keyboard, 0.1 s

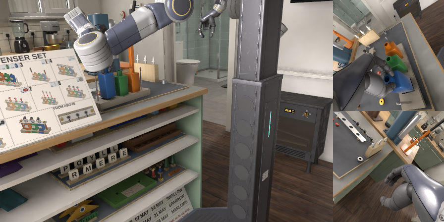R 218 100 1598, 0 100 0, -87 0 49, 34, tips 15 22 124, 24 72 126, 6 71 125, -10 40 66, -21 39 59. L -264 202 1185, 1 100 0, -48 1 -88, 15, tips 15 -31 124, 24 -58 125, 6 -63 124, -10 -43 56, -22 -42 51. Base. Camera 1247, -1 32 95, 100 3 0

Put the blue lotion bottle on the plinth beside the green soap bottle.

L> s1 j1 x15
